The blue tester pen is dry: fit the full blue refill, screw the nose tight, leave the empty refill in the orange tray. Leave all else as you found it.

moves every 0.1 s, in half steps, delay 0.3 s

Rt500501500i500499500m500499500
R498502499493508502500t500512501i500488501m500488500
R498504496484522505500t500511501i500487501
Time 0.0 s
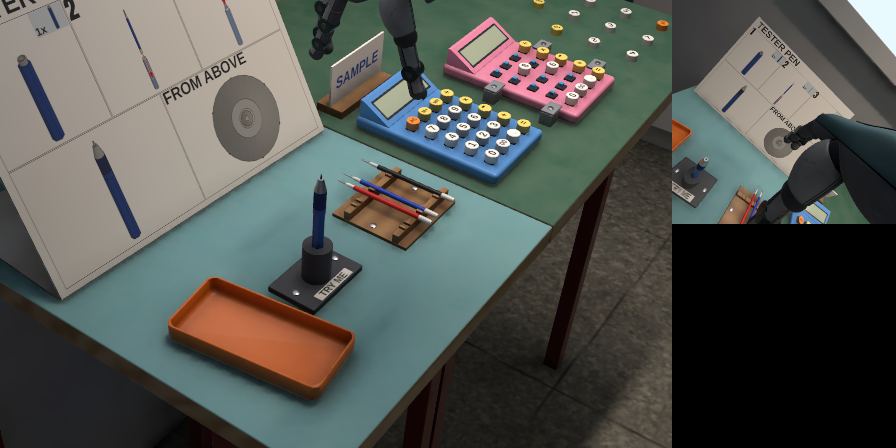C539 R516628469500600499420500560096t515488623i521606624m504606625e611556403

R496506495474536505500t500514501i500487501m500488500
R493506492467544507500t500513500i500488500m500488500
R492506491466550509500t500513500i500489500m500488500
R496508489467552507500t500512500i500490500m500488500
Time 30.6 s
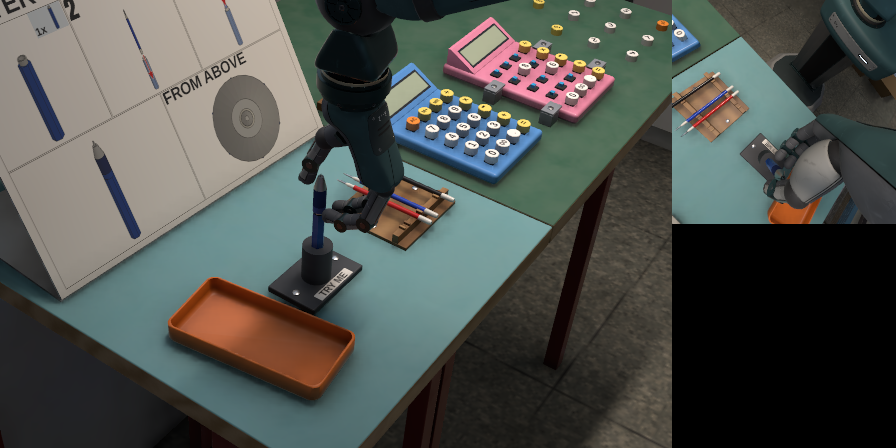C539 R507653451449580532568560457027t515526624i522568625m504569625e588562411

R495500494500574500500
R494502495500592500500
R491502496500604500500
R488502496500610500500
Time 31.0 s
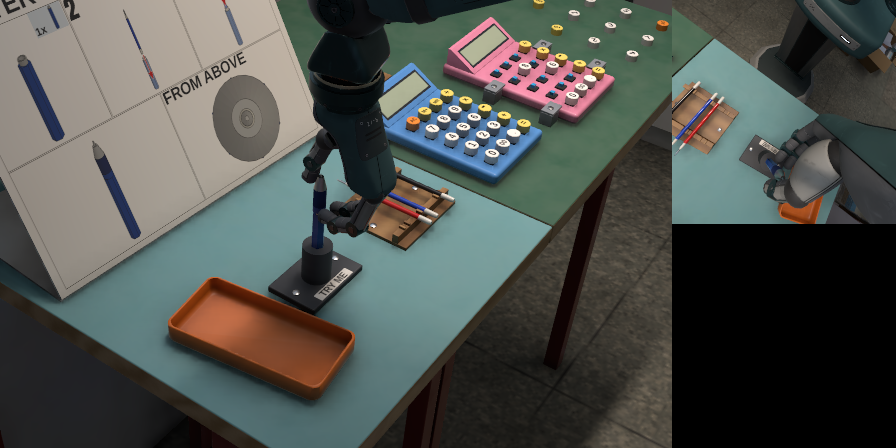C539 R507653451460580545554560441026t515526624i521567625m504568625e587563411

R490502497500614500500
R490500500500614500500
R489500504502614501500
R488502506502614501500
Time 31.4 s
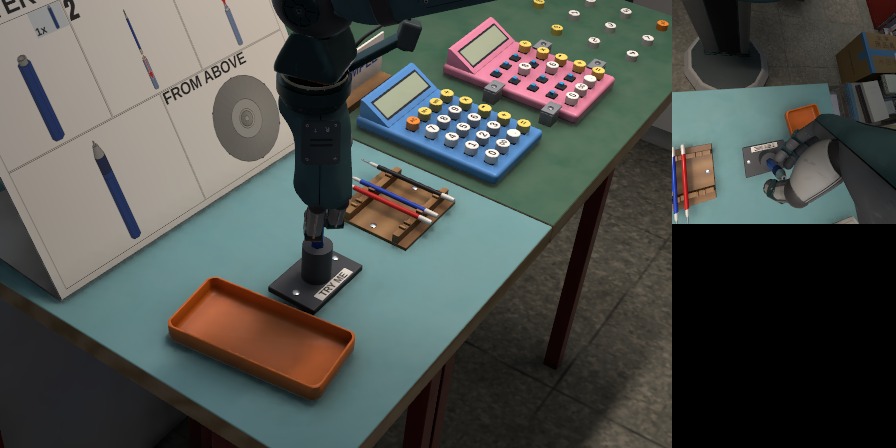C539 R506653450503580560498560420026t515526624i521567625m504568625e582565412

R490502507500612500500
R493500510500612500500
R497500510502612501500
R499500512502612501500
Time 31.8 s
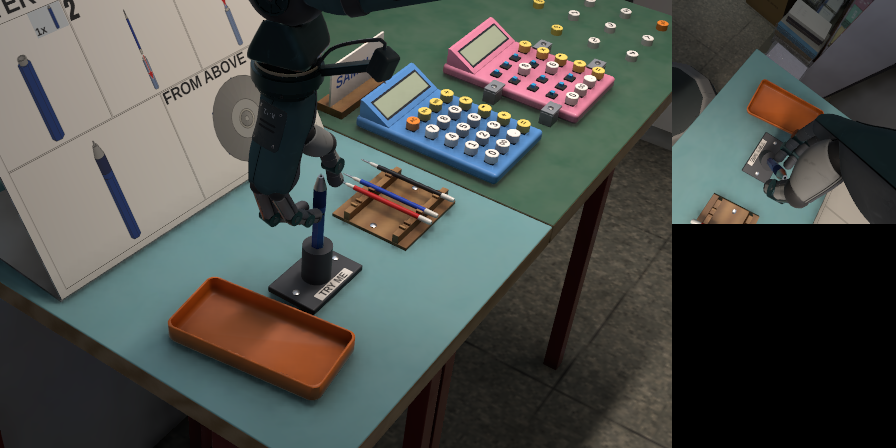C539 R506653450547580538439560449026t515526624i521567625m504568625e576569415

R499500512500614500500
R502502511500614500500
R504500511502612501500
R507500510502612501500
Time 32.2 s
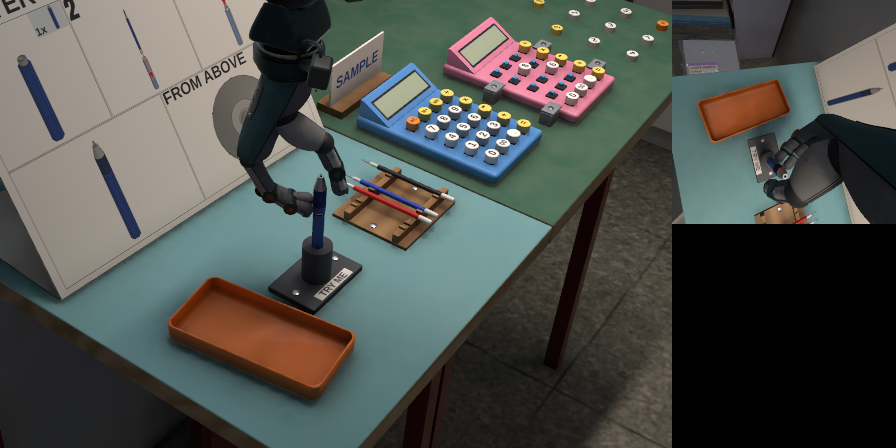C539 R506653451560580492421561511026t515526624i521567625m504568625e575571418

R508500509500614500500
R510502507500614500500
R511500506500612500500
R512500501500612500500
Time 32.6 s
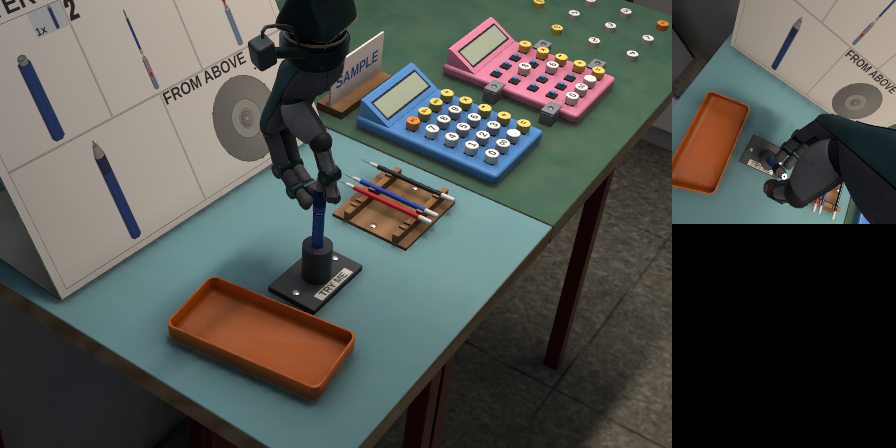C539 R506654451534580450455560566026t515526624i521567625m504568625e578569420

R512500501500612500500
R511500498500612500500
R511500496500614500500
R509500492500614500500
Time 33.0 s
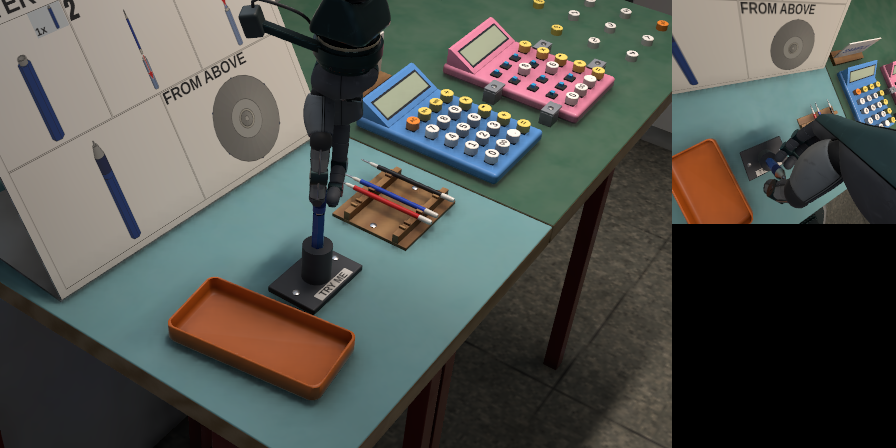C539 R506654452486580441519560578026t515526624i521567625m504568625e583566418

R507500490500612500500
R506502489500608500500
R504500491500598500500
R503502492498580499500
